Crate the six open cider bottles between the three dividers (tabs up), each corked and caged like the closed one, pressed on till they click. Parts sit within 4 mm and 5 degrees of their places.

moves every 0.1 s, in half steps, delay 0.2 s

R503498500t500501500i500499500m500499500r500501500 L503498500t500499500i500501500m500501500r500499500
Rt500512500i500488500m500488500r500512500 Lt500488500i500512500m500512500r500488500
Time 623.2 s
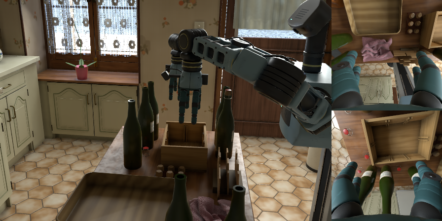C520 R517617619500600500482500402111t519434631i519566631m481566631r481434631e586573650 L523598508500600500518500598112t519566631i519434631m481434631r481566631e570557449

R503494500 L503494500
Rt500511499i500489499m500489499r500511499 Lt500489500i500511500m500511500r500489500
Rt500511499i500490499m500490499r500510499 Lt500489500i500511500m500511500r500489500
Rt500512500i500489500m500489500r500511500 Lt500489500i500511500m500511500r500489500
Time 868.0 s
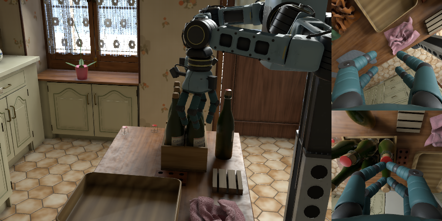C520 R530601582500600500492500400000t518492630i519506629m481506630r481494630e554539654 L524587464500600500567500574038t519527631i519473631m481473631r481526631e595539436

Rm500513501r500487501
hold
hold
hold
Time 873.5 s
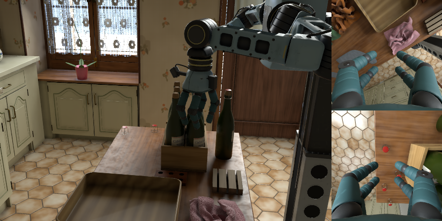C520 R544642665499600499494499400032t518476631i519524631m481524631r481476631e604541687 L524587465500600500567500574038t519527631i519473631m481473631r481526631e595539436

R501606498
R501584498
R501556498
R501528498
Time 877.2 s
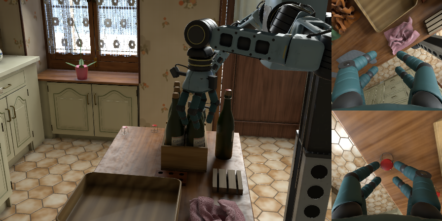C520 R546675667500600500446500416026t518479631i519522632m481520631r481480631e591559678 L524587464500600500567500574038t519527631i519473631m481473631r481526631e595539436

Rm500496498
Rt500505499i500491498m500496499r500504499
hold
hold
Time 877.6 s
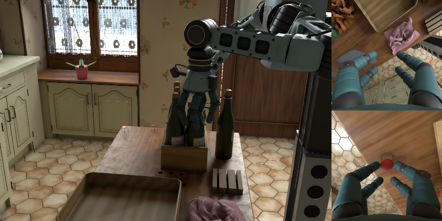C520 R546675667500600500446500416025t518480631i519521631m481515630r481485630e591559678 L524587464500600500567500574038t519527631i519473631m481473631r481526631e595539436

R502476501
R500448500500496500500
R501416498500492500500
R502396494500488500500
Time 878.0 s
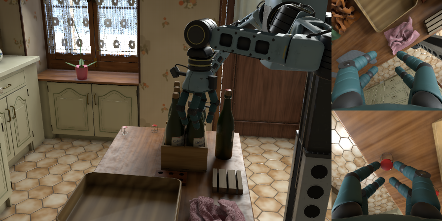C520 R545673667499600500446500416025t518480631i519521632m481512629r481488629e591558679 L524587465500600500567500574038t519527631i519473631m481473631r481526631e595539436

R500380490500484500500
R498374486500482500500
R497372480500482500500
R495372477498482499500
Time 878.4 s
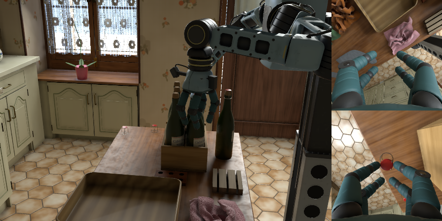C520 R545654666499600500453500412025t518480631i519521632m481512629r481488629e598549684 L524587465500600500567500574038t519527631i519473631m481473631r481526631e595539436

R495374469500482497500
R493376461500482497500
R490380451500482500500
R488382445500482500500
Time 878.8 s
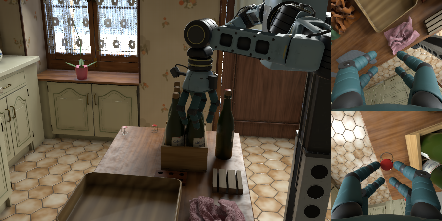C520 R544631662499600500463500407025t518480631i519521632m481512629r481488629e606540688 L524587465500600500567500574038t519527631i519473631m481473631r481526631e595539436

R484386437498482499500
R483390431500482497500e467484498
R480396424500482497500e455484497
R481400420500482500500e446484493
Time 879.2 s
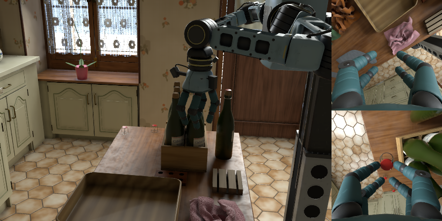C520 R541611652499600500473500404025t518480631i519521632m481512629r481488629e607537688 L524587465500600500567500574038t519527631i519473631m481473631r481526631e595539436

R480410417498484499500e437486489
R480422417498484499500e427486482
R481450423498486499500e430488482
R484482432500488500500e436496479
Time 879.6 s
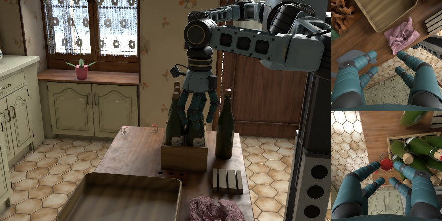C520 R538593638499600500483500401025t518480631i519521632m481512629r481488629e598534687 L524587464500600500567500574038t519527631i519473631m481473631r481526631e595539436

R489512450500492500500
R493528468500494500500
R499524484
hold
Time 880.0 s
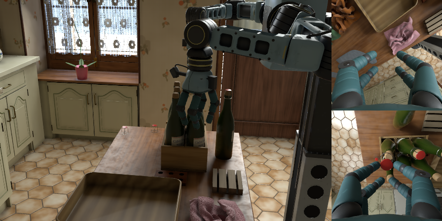C520 R534591626500600501490501400025t518480631i519521632m481512629r481488629e587533683 L524587464500600500567500574038t519527631i519473631m481473631r481526631e595539436

R504504501499498502500
R503500502
hold
hold
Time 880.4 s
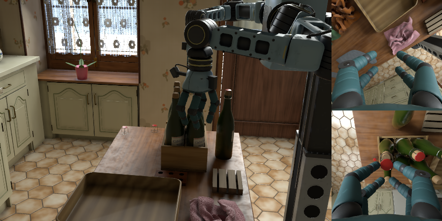C520 R534593625499600500492500400025t518480631i519521632m481512629r481488629e585534682 L524587464500600500567500574038t519527631i519473631m481473631r481526631e595539436

R502514501
R500530503498500499500
R500540503
R500540503
R502534501
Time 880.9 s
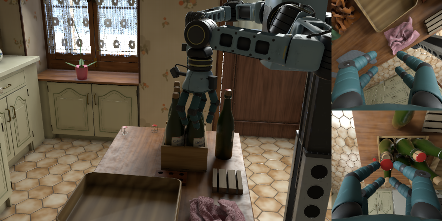C520 R534596625500600500492500400025t518480631i519521632m481512629r481488629e585535682 L524587464500600500567500574038t519527631i519473631m481473631r481526631e595539436

R503526500
R504518501
R503512500t500504499i500494498
R502506501t500501500i500498500
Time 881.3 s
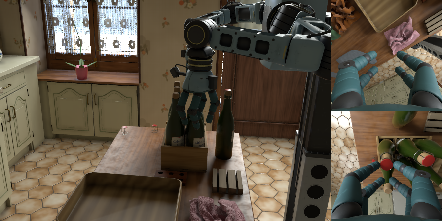C520 R534602625500600499492499400025t518480631i519521632m481512629r481488629e585537682 L524587464500600500567500574038t519527631i519473631m481473631r481526631e595539436

Rt500499500i500501500m500501500r500499500
Rt500497500i500503500m500504500r500496500
Rt500495499i500505499m500505500r500495500
Rt500496500i500504500
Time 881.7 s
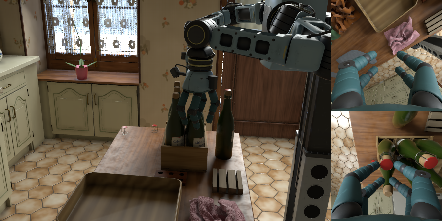C520 R534604625500600499492499400026t518479632i519522632m481512629r481488629e585538682 L524587464500600500567500574038t519527631i519473631m481473631r481526631e595539436

Rt500499500i500501500m500507501r500493501
Rt500501500i500499500m500506501r500493501
Rm500506501r500494501
hold
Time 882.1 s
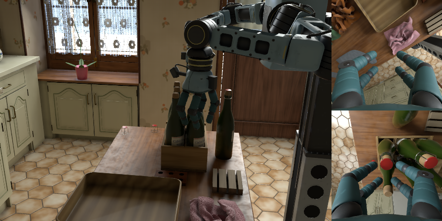C520 R534604625500600499492499400035t518474631i519526632m481518630r481483630e585538682 L524587464500600500567500574038t519527631i519473631m481473631r481526631e595539436

hold
R503486500
R503474500t500505500i500494500m500496501r500504501
R503474500
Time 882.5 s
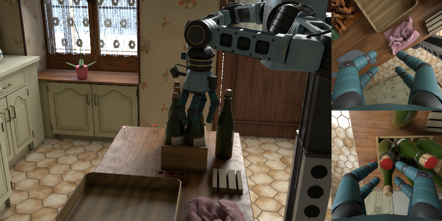C520 R534604625500600499492499400033t518476631i519525631m481523631r481477631e585538682 L524587464500600500567500574038t519527631i519473631m481473631r481526631e595539436

Rt500505500i500494499m500496500r500504500
Rt500505500i500494500m500495500r500505500
Rt500505500i500494500m500494500r500506500
Rt500505500i500495500
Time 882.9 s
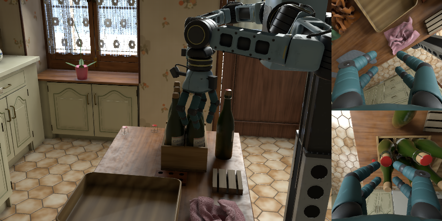C520 R534600625500600499492499400023t518480631i519520631m481520631r481480631e585537682 L524587464500600500567500574038t519527631i519473631m481473631r481526631e595539436

Rt500505500i500494500m500495500r500505500
Rt500505500i500495500m500495500r500505500
Rt500504499i500493498m500493498r500507498
Rt500513494i500480490m500479490r500521490
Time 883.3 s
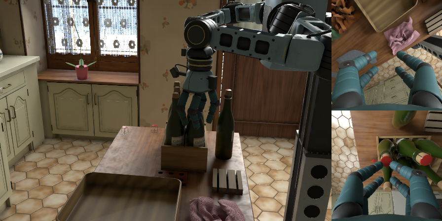C520 R534600625500600499492499400010t518487631i519513631m481514631r481486631e585537682 L524587464500600500567500574038t519527631i519473631m481473631r481526631e595539436

R502502501t500505498i500492497m500493497r500507497
R502508501t500509496i500486493m500486493r500514493
R502516501t500498501i500502501m500501501r500499501
R503518500t500499500i500501500m500499500r500501500
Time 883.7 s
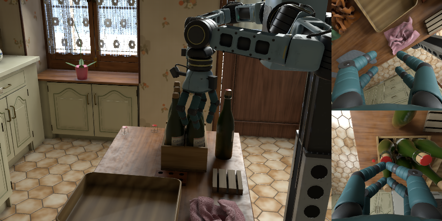C520 R534600625500600499492499400000t518493629i519505629m481506629r481494629e585537682 L524587464500600500567500574038t519527631i519473631m481473631r481526631e595539436

R504520501t500497502i500505502m500504502r500496502
R503524502t500496502i500503502m500502501r500498501
R502528501t500501500i500496499m500495498r500505498
R502532501t500506498i500489495m500486493r500514493
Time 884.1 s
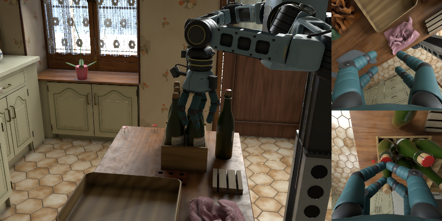C520 R534602625500600500492499400000t518492629i519506629m481507630r481493630e584537682 L524587464500600500567500574038t519527631i519473631m481473631r481526631e595539436

R503532502t500510496i500484492m500482490r500518490
Rt500513494i500480489m500478487r500522487
R500528503t500515493i500477486m500475484r500525484
R502518501t500516492i500475484m500473482r500527482
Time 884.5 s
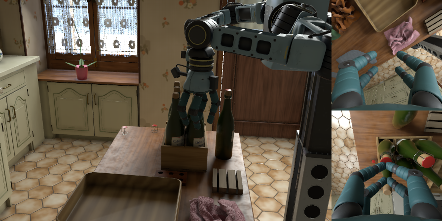C520 R534602625501600500492500400000t518493628i519504628m481505629r481495629e584538682 L525587464500600500567500574038t519527631i519473631m481473631r481526631e595539436

R502506501t500518492i500474483m500471480r500529480
R502494501t500518491i500473482m500471479r500529479
R502484501500502503500i500474482
R502482501t500510495i500483490m500481488r500519488
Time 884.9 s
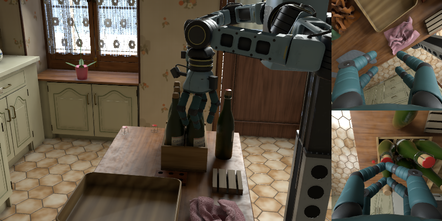C520 R534602625501600500492500400000t518493628i519503628m481505629r481495629e584538682 L524587464500600500567500574038t519527631i519473631m481473631r481526631e595539436

R504486501t500495501i500504500m500502498r500498498
Rt500484503i500519503m500517502r500483502
Rt500484503i500520503m500518502r500482502
Rr500485502
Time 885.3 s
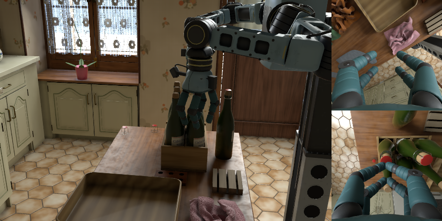C520 R534600625500600500491500400000t518491629i519505628m481507629r481493629e584537682 L524587464500600500567500574038t519527631i519473631m481473631r481526631e595539436

hold
hold
hold
R503508500
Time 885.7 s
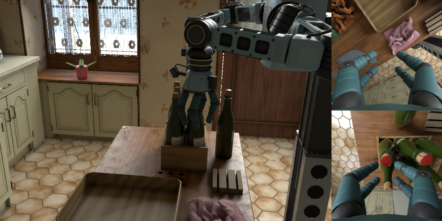C520 R534600625500600500491500400030t518476631i519523631m481523631r481477631e585537682 L524587464500600500567500574038t519527631i519473631m481473631r481526631e595539436

R503518500
R502522501
R502520501
R503514502
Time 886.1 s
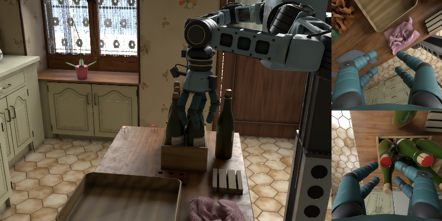C520 R534602625500600500491500400031t518476631i519524631m481524631r481476631e584538682 L524587464500600500567500574038t519527631i519473631m481473631r481526631e595539436

hold
hold
hold
Rt500505500i500495500m500496500r500504500
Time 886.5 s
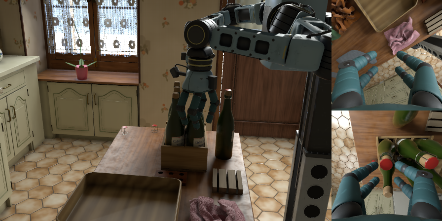C520 R534604625500600500491500400031t518476631i519524631m481524631r481476631e584539682 L524587464500600500567500574038t519527631i519473631m481473631r481526631e595539436

hold
Rt500506500i500495500m500496500r500504500
Rt500500499i500501500m500496500r500504500
Rm500496500r500504500
Rt500504499i500496499m500499500r500501500
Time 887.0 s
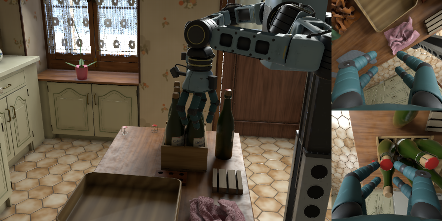C520 R534604625500600500491500400026t518479632i519521631m481520631r481480631e584539682 L524587464500600500567500574038t519527631i519473631m481473631r481526631e595539436

Rt500508498i500491497m500495498r500505498
Ri500491498
R503498500
R503494500
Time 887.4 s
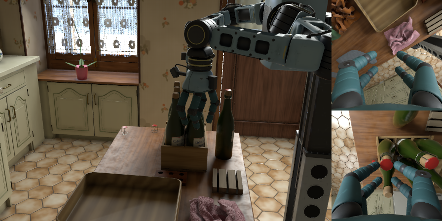C520 R534604625500600500491500400025t518480631i519521631m481516630r481484630e584539682 L524587464500600500567500574038t519527631i519473631m481473631r481526631e595539436

R501490498
R501488498
R503486500
R503488500
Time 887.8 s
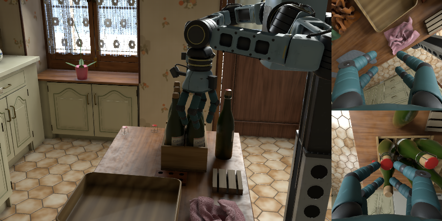C520 R534604625500600500491500400025t518480631i519521631m481513629r481487629e584538682 L524587465500600500567500574038t519527631i519473631m481473631r481526631e595539436

hold
Rt500502500i500497499m500499500r500501500
hold
Rt500502500m500499500r500501500
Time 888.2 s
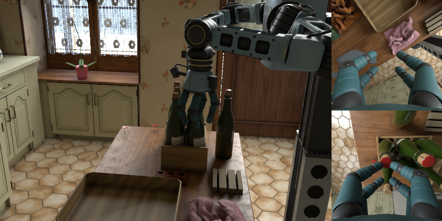C520 R534602625500600500491500400012t518485629i519514629m481513629r481487629e584538682 L524587464500600500567500574038t519527631i519473631m481473631r481526631e595539436

Ri500498500m500499500r500501500
Rm500499500r500501500
R503500502t500501500m500499500r500501500
Rt500501500i500499500m500499500r500501500
Rt500497502i500504502m500504502r500496502
Rt501495502
R502494501t501485502i500513502m500513502r500488502
R502482501t501483501i500515501
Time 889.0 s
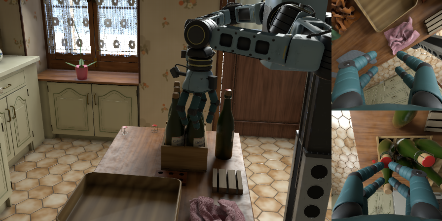C520 R534602625500600500491500400008t518487630i519512630m481513630r481487630e585538682 L524587464500600500567500574038t519527631i519473631m481473631r481526631e595539436

R502466501t500490500i500510500
R503452502t500499500i500504500r500496500
R504448501t499503500m500501500
R503454500i500499500
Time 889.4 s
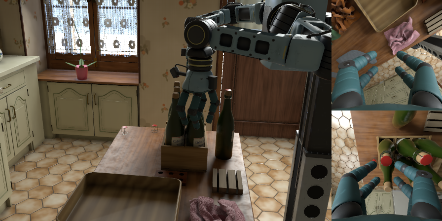C520 R534599625500600500491500400036t519472631i519525631m481523631r481477631e585537682 L524587464500600500567500574038t519527631i519473631m481473631r481526631e595539436

R502466501
R502480501t500501500
hold
hold
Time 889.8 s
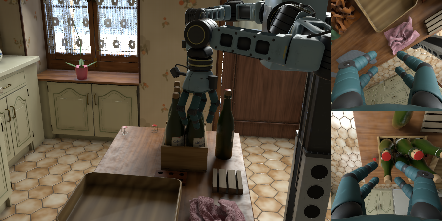C520 R534591625500600500491500400033t518475631i519525631m481525631r481475631e585535683 L524587464500600500567500574038t519527631i519473631m481473631r481526631e595539436

hold
B501500503
B504499514
B508499531
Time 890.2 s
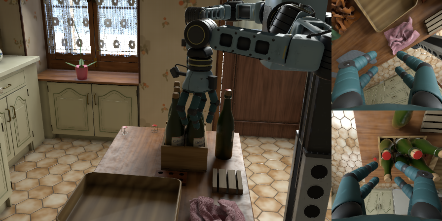C520 R534590625500600500491500400032t518476631i519525631m481525631r481475631e585534683 L524587464500600500567500574038t519527631i519473631m481473631r481526631e595539436

B513498547
B516498558
B517498563
B517498562
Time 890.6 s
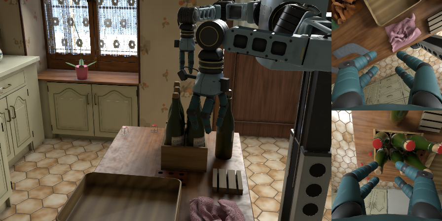C520 R524590617500600500502500400032t518476631i519525631m481525631r481475631e571534680 L531587456500600500559500581038t519527631i519473631m481473631r481526631e602539435

B515498554
B511498542
B506499525
hold
